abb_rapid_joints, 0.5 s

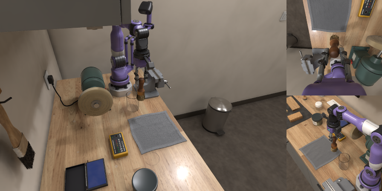R joints 34 -2 100 0 82 4, 223 -148 221, 0 0 -100, -61 -79 0, 29. Camera 518 -733 618, -35 72 -59, 89 45 2
MoveAbsJ [33.5,-2.2,100.1,0.1,81.8,4.1], vmax, fine, tool0;
g_MoveTo 28.5;

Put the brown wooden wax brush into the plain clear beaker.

MoveAbsJ [36.3,-20.3,116.7,-1.1,83.8,8.6], vmax, fine, tool0;
g_MoveTo 18.7;
